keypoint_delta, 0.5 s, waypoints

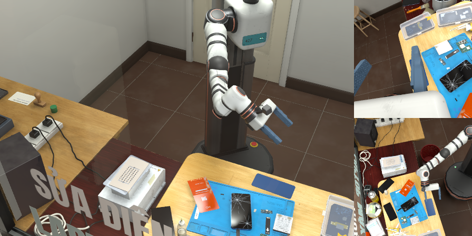R 328 1021 1093, 71 56 -43, -52 0 -85, 96. Camera 2098, -1 64 77, 100 2 0

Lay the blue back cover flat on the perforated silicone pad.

R500624501
